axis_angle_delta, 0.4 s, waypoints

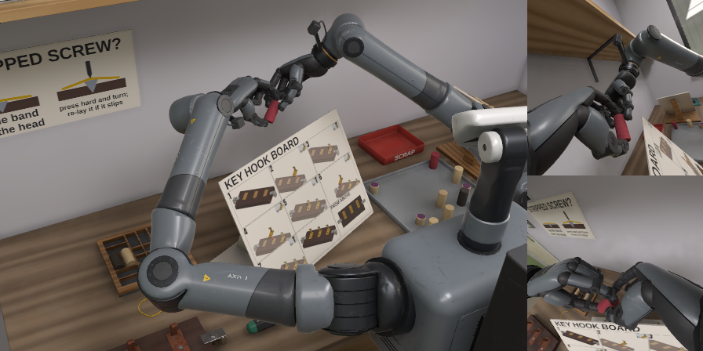R 618 76 1111, -39 64 -67, 92 22 -33, 11, tips 17 29 123, 25 66 124, 6 45 64, -14 42 56. L 612 105 1109, 12 -68 -72, -53 57 -63, 29, tips 17 -15 123, 26 -77 125, 6 -44 75, -13 -40 66. Base. Camera -441 627 1793, 72 -35 -60, -43 -90 1

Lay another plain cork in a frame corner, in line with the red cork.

right position: -0.3 -3.1 1.0; rotation: -0.29 -0.58 0.76 4.5; gripper: 1.6; thumb: 0.0 -0.4 0.0; index: 0.0 0.3 0.0; middle: 0.0 0.0 0.2; ring: 0.0 0.0 0.2
left position: -0.5 3.0 1.1; rotation: 0.94 -0.08 -0.34 2.9; gripper: 1.4; thumb: 0.1 -1.0 -0.1; index: -0.1 1.2 -0.2; middle: 0.0 0.0 -0.5; ring: 0.0 0.0 -0.5
